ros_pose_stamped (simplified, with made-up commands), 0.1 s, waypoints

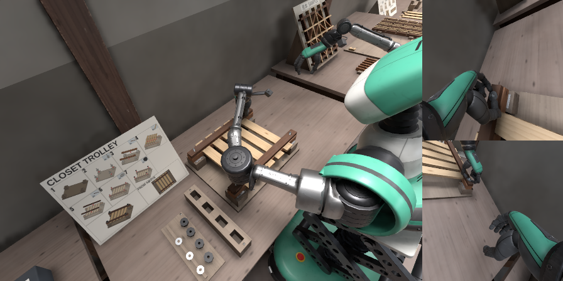R 507 -352 216, 0 0 -100, 82 58 0, 42, tips 15 18 124, 22 76 126, 4 75 125, -13 76 122, -28 78 110. L 618 -40 104, 0 0 -100, -62 78 0, 12, tips 18 -27 106, 18 -64 107, 6 -44 67, -10 -41 60, -22 -40 54. Base. Camera 127 580 758, 54 -41 -73, -69 -72 -10
right_pose: {position: {x: 0.5067, y: -0.3521, z: 0.2160}, orientation: {x: -0.461, y: -0.887, z: -0.001, w: 0.001}}
right_gripper: {position: 0.0423}
right_thumb: {thumb_x: 0.0153, thumb_y: 0.0181, thumb_z: 0.1245}
right_index: {index_x: 0.0216, index_y: 0.0755, index_z: 0.1259}
right_middle: {middle_x: 0.0041, middle_y: 0.0754, middle_z: 0.1254}
right_ring: {ring_x: -0.0130, ring_y: 0.0764, ring_z: 0.1219}
right_little: {little_x: -0.0281, little_y: 0.0781, little_z: 0.1095}
left_pose: {position: {x: 0.6182, y: -0.0404, z: 0.1039}, orientation: {x: -0.331, y: 0.944, z: 0.001, w: 0.001}}
left_gripper: {position: 0.0120}
left_thumb: {thumb_x: 0.0181, thumb_y: -0.0271, thumb_z: 0.1062}
left_index: {index_x: 0.0178, index_y: -0.0640, index_z: 0.1071}
left_middle: {middle_x: 0.0065, middle_y: -0.0442, middle_z: 0.0667}
left_ring: {ring_x: -0.0098, ring_y: -0.0411, ring_z: 0.0595}
left_little: {little_x: -0.0224, little_y: -0.0401, little_z: 0.0538}
base: {forward: 0.0000, left: 0.0000, turn_left: 0.000}

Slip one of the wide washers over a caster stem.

right_pose: {position: {x: 0.5062, y: -0.3519, z: 0.2164}, orientation: {x: -0.461, y: -0.887, z: -0.001, w: 0.001}}
right_gripper: {position: 0.0426}
right_thumb: {thumb_x: 0.0153, thumb_y: 0.0174, thumb_z: 0.1249}
right_index: {index_x: 0.0218, index_y: 0.0762, index_z: 0.1258}
right_middle: {middle_x: 0.0042, middle_y: 0.0750, middle_z: 0.1253}
right_little: {little_x: -0.0283, little_y: 0.0772, little_z: 0.1094}
left_pose: {position: {x: 0.6176, y: -0.0403, z: 0.1045}, orientation: {x: -0.336, y: 0.942, z: -0.001, w: 0.000}}
left_gripper: {position: 0.0154}
left_thumb: {thumb_x: 0.0176, thumb_y: -0.0242, thumb_z: 0.1062}
left_index: {index_x: 0.0173, index_y: -0.0670, index_z: 0.1072}
left_middle: {middle_x: 0.0065, middle_y: -0.0443, middle_z: 0.0671}
left_ring: {ring_x: -0.0099, ring_y: -0.0412, ring_z: 0.0598}
left_little: {little_x: -0.0215, little_y: -0.0402, little_z: 0.0542}
base: {forward: -0.0001, left: -0.0003, turn_left: 0.000}
